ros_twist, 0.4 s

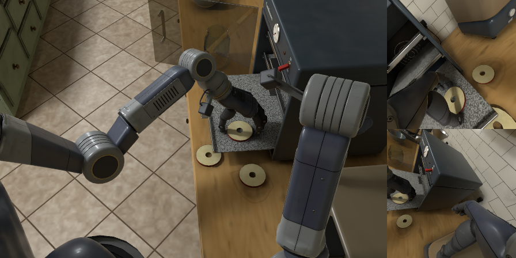R 526 -274 281, 0 0 -100, 100 0 0, 96, tips 15 -12 123, 21 106 124, 4 106 125, -13 107 122, -28 104 102. L 613 -54 58, 1 -1 -100, -57 82 -2, 76, tips 15 -1 124, 21 -92 125, 4 -92 126, -12 -92 122, -28 -94 107. Camera 83 -352 807, 47 41 -78, 65 -76 -1

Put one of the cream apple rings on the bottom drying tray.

right_twist: {linear: {x: 0.000, y: 0.000, z: 0.000}, angular: {x: 0.00, y: 0.00, z: 0.00}}
right_gripper: {position: 0.096}
right_thumb: {thumb_x: 0.000, thumb_y: 0.000, thumb_z: 0.000}
right_index: {index_x: 0.000, index_y: 0.000, index_z: 0.000}
right_middle: {middle_x: 0.000, middle_y: 0.000, middle_z: 0.000}
right_ring: {ring_x: 0.000, ring_y: 0.000, ring_z: 0.000}
right_little: {little_x: 0.000, little_y: 0.000, little_z: 0.000}
left_twist: {linear: {x: -0.091, y: -0.042, z: 0.067}, angular: {x: 0.00, y: 0.00, z: -0.41}}
left_gripper: {position: 0.084}
left_thumb: {thumb_x: 0.000, thumb_y: 0.011, thumb_z: 0.000}
left_index: {index_x: 0.000, index_y: -0.009, index_z: 0.000}
left_middle: {middle_x: 0.000, middle_y: -0.009, middle_z: 0.000}
left_ring: {ring_x: 0.000, ring_y: -0.009, ring_z: 0.000}
left_little: {little_x: 0.000, little_y: -0.007, little_z: -0.002}
